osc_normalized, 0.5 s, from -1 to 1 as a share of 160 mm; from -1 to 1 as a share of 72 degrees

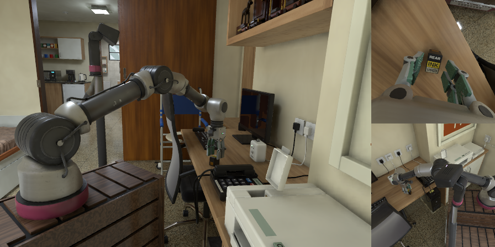R 339 676 61, 0 1 -100, -99 15 0, 54. Camera 927 -329 471, -60 77 -22, 78 62 2

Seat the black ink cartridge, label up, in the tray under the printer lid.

[-0.002, -0.001, -0.017, -0.004, -0.002, -0.002, 0.56]
